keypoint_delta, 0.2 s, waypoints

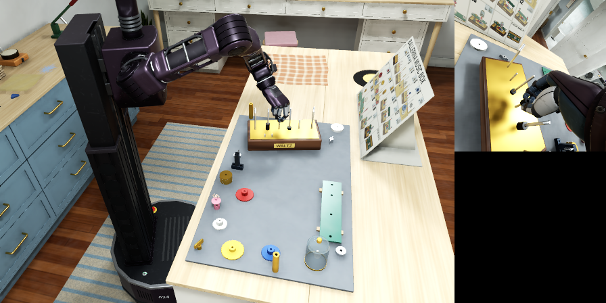R 147 718 1041, 0 100 0, 68 0 -73, 5, tips 12 30 104, 20 48 105, 6 47 106, -9 36 47, -18 35 43. Base. Camera 1704, -3 64 77, 100 5 0

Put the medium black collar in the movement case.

R500501500503499497496499504t500514495i498493498m499492497r500499500l501498501 B500500500
